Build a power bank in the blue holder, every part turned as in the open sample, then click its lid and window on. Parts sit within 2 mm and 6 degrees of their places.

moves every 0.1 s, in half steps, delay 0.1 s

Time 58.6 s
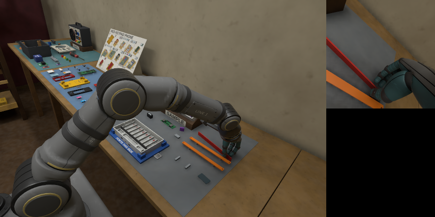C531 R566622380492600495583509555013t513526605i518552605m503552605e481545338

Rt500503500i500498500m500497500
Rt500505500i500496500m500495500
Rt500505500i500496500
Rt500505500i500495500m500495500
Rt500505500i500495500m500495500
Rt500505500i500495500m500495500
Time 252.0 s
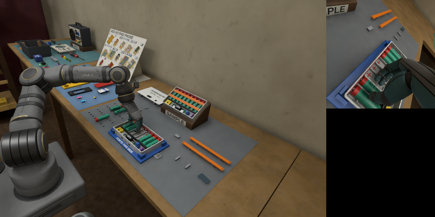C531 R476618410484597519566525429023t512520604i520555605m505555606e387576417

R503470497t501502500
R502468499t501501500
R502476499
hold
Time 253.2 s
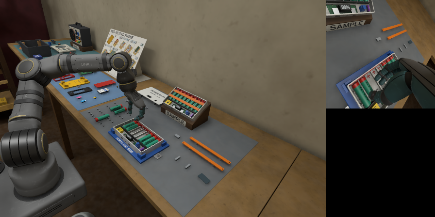C531 R476605413471594518581534452022t512522604i520556605m505557606e390567412

R501440533502422506500
R500440534500420500500e512458461
R499440533499422490500e500466463
R496442532501422483500e489470462
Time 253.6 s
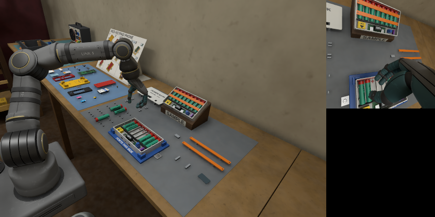C531 R476593419464593500593536501022t512522604i520556605m505557606e393556403

R496446529505424475500
R496448529510426471500
R496452527514432467500
R495456522517436467500e470474446
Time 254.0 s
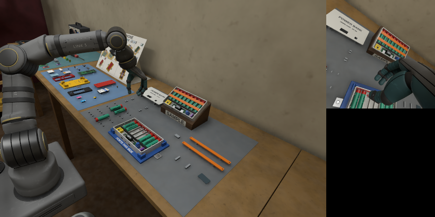C531 R476583425483598492588519544022t512522604i520556605m505557606e389550394

R496466517518448472500e474480454
R498476513518458477500e481486461
R499488508511476485500e489492475
Re495496488
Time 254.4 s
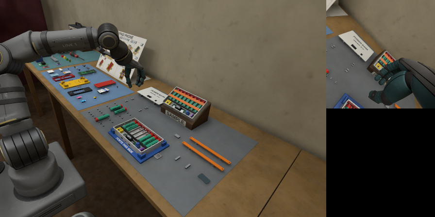C531 R475579427498600499575502567022t512522604i520556605m505557606e386548388

R503500500502498499500
hold
R502500499
hold
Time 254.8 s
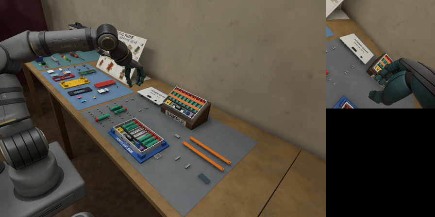C531 R475578427500600500573500569022t512522604i520556605m505557606e385547386

R500496500
R497492500502500499500
R493484498e491496484
R489478496503498497500e490492472
R485470494505498496500e488488461
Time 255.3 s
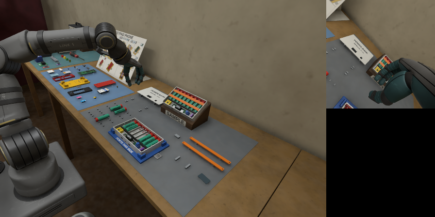C531 R474577427501600501573499569022t512522604i520556605m505557606e384547386

R482466491506500495500e487486453
R483464489506500495500e488486445
R486466486507500496500e495484439
R490470485e504484436
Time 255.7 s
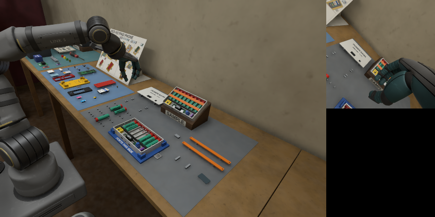C531 R471571426504600504572494569022t512522604i520556605m505557606e382545378

R496478485506500500500e513484434
R502488487504502502500e521486438
R508498491504502505500e528488443
R512508495e536488449
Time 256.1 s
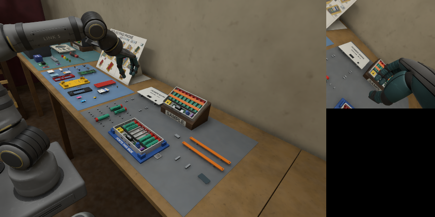C531 R470567424504600508573492568022t512522604i520556605m505557606e384542366

R516518500498500504500e539490456
R518526506495500504500e543492467
R517532511494500505500e543494477
R516532516493500504500e540494485
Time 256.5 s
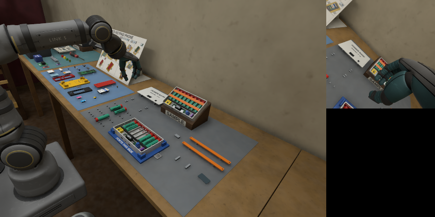C531 R473570424501600507573494568022t513522604i520556605m505557606e390540358

R514532517491500502500e535496492
R511530517493500501500e529498497
R509526516494498500500e523498499
R506522513494498500500e518498500
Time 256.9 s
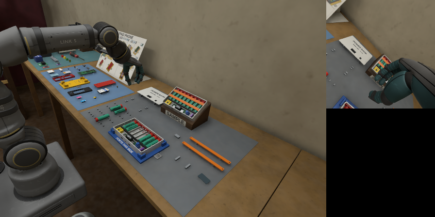C531 R475576427500600502573499568022t513522604i520556605m505557606e398539356

R505514509
R504508505
hold
hold
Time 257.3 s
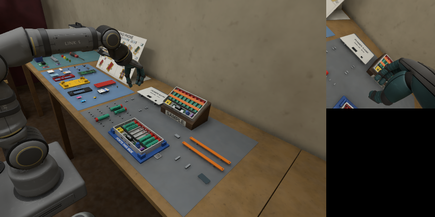C531 R476578428500600500573500569022t513522604i520556605m505557606e400539357

R497516505495492504500
R492532512491482508500
R482546525485464513500
R474552535480450517500
R466556544477436517500
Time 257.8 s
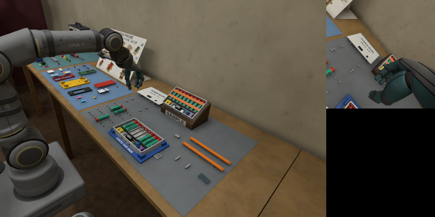C531 R474583429497600495565506575022t513522604i520556605m505557606e402539359

R462556548478428514500
R457556552481422508500
R454554551487420503500
R453552550496418501500
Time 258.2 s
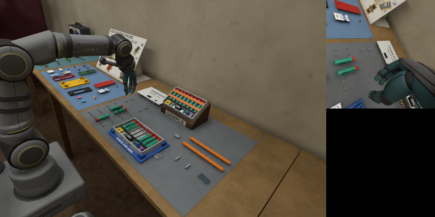C531 R467593437494598479528522593022t513522604i520556605m505557606e409540367

R452550548503418500500
R453550547511420504500
R455550546518422506500
R460548542523426509500
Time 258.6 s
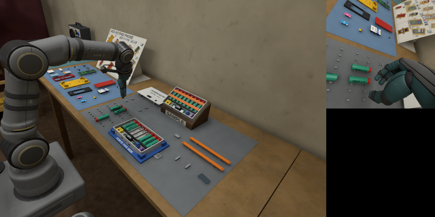C531 R459602446505597478480522595022t513522604i520556605m505557606e414542373

R463546537526430512500
R470544530524442516500
R478538524520456514500
R489526515513474510500
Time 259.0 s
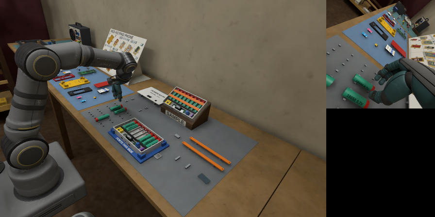C531 R452610453504600494441507580022t513522604i520556605m505557606e420544378

hold
hold
hold
R498510494
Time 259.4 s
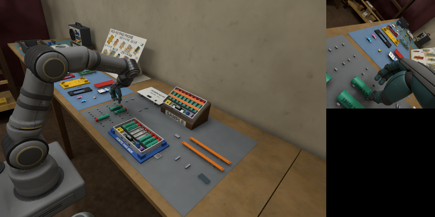C531 R450614456500600500432500573023t513522604i520556605m505557606e422546380

R494522492
R492530491
R494532492
R498530494
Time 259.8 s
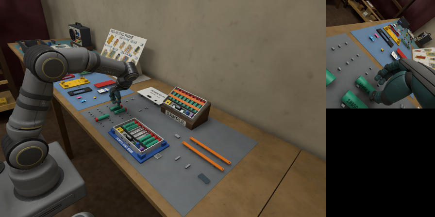C531 R449618454500600500432500573023t513522604i520556605m505557606e422546380

R500526497
R500520500
R500512500
R500506500500498500500
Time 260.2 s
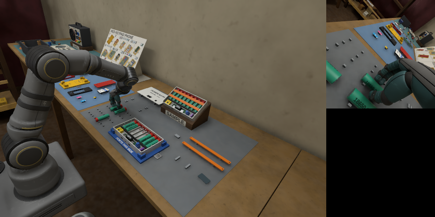C531 R449622454500600500432500573023t513522604i520556605m505557606e423546381

hold
hold
hold
Rt500505500i500496500m500494499
hold
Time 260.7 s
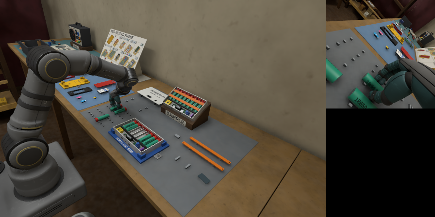C531 R449623454500600500431500572022t513522604i520556605m505557606e423546381

Rt500505500i500496500m500494500
Rt500501500i500496500m501500500
Rt500502500i500499500m500499500
Rt501506498i500498499m500497498
Rt501511497i499497499m499495498
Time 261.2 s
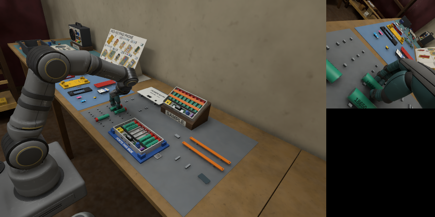C531 R448623454500600500431500572016t513525605i520553606m506553606e423546381

Rt501512496i499496498m499494497
R502496499t501511497i499495499
R502492499m500494498
R506482492
